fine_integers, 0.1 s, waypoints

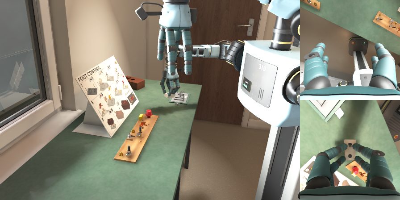R 303 -479 107, 0 1 -100, -44 90 0, 11, tips 19 -13 129, 19 14 129, -19 19 131, -19 -19 131. L 468 187 453, 0 0 -100, 0 -100 0, 112, tips 19 66 131, 19 -66 131, -19 -66 131, -19 66 131. Base. Camera 629 797 617, -16 -91 -39, -99 16 2
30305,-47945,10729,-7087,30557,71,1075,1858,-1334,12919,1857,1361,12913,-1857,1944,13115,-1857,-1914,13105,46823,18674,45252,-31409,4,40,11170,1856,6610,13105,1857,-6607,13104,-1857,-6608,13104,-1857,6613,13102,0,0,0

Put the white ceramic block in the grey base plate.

27521,-52555,10729,-2223,31329,-48,0,1859,-623,12638,1857,8,12354,-1857,31,12361,-1857,0,12355,46832,18736,45247,-31412,5,14,11170,1856,6610,13105,1857,-6607,13105,-1857,-6608,13104,-1857,6613,13102,-20,6,-2
